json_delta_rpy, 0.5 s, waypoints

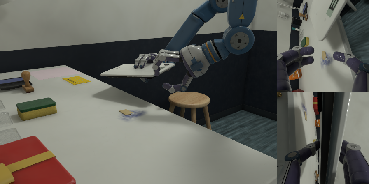R 694 77 80, 34 94 2, -1 -2 100, 8, tips 0 -13 145, 12 13 146, -12 11 146. L 613 222 87, 86 -9 -50, -51 -27 -82, 38, tips 0 30 133, 12 -25 130, -12 -26 130. Camera 555 913 269, 16 -94 -30, -99 -17 -1

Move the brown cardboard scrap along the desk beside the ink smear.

{"right": {"position": {"x": 0.2, "y": 0.0, "z": 1.8}, "rotation": {"roll": 0.1, "pitch": -0.2, "yaw": 0.0}, "grip": 0.00, "thumb": {"thumb_x": 0.0, "thumb_y": 26.0, "thumb_z": -14.0}, "index": {"index_x": 0.0, "index_y": -24.0, "index_z": -11.0}, "middle": {"middle_x": 0.0, "middle_y": -21.6, "middle_z": -10.4}}, "left": {"position": {"x": 21.6, "y": 42.1, "z": 2.7}, "rotation": {"roll": -4.5, "pitch": 17.2, "yaw": 8.7}, "thumb": {"thumb_x": 0.0, "thumb_y": -1.1, "thumb_z": -3.4}, "index": {"index_x": 0.0, "index_y": -2.8, "index_z": 0.5}, "middle": {"middle_x": 0.0, "middle_y": -0.4, "middle_z": 0.4}}}
